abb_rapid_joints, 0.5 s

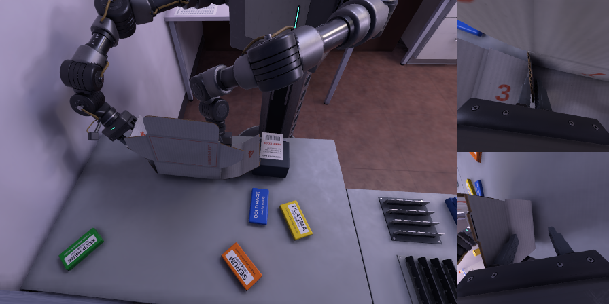R joints 92 27 -114 55 -55 49 -84, 635 -217 99, -12 59 -80, 52 -65 -56, 62. L joints 96 -13 -124 89 -73 -13 43, 531 24 31, 38 23 -89, 51 -86 0, 9. Torso joints 710. Base. Camera 828 313 701, -45 -35 -82, -56 83 -5
T_ROB_R: MoveAbsJ [92.2,26.6,-113.7,55.4,-55.4,48.7,-84.0], vmax, fine, tool0;
T_ROB_R: g_MoveTo 61.9;
T_ROB_L: MoveAbsJ [96.2,-12.8,-123.8,88.5,-73.0,-12.6,43.4], vmax, fine, tool0;
T_ROB_L: g_MoveTo 9.4;
Set_torso [710.4];
Set_base [0.0,0.0,0.0];

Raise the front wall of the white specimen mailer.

T_ROB_R: MoveAbsJ [92.9,28.7,-109.6,62.1,-57.3,42.1,-81.5], vmax, fine, tool0;
T_ROB_R: g_MoveTo 61.5;
T_ROB_L: MoveAbsJ [96.6,-13.0,-123.9,89.1,-73.8,-12.3,43.6], vmax, fine, tool0;
T_ROB_L: g_MoveTo 10.3;
Set_torso [708.5];
Set_base [-0.2,0.0,0.1];
